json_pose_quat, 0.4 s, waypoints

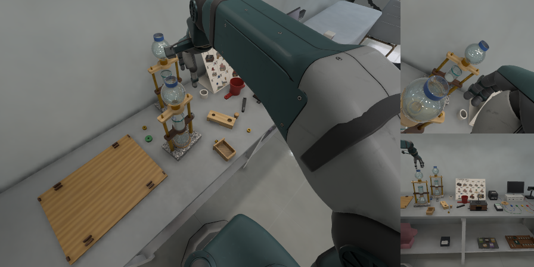R 232 574 466, 1 0 -100, 30 95 0, 73, tips 15 3 124, 21 91 126, 4 91 125. Base. Head 50 57. Camera -15 227 788, 35 42 -84, 77 -64 0
{"arm": {"position": [0.232, 0.574, 0.466], "rotation": [0.004, 0.152, 0.988, 0.001], "gripper": 0.073, "thumb": [0.015, 0.003, 0.124], "index": [0.021, 0.091, 0.126], "middle": [0.004, 0.091, 0.125]}, "base": [0.000, 0.000, 0.000], "head": [0.873, 0.996]}

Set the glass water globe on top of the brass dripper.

{"arm": {"position": [0.288, 0.489, 0.474], "rotation": [0.002, 0.229, 0.974, 0.000], "thumb": [0.015, 0.002, 0.124], "index": [0.022, 0.091, 0.126], "middle": [0.004, 0.090, 0.125]}}
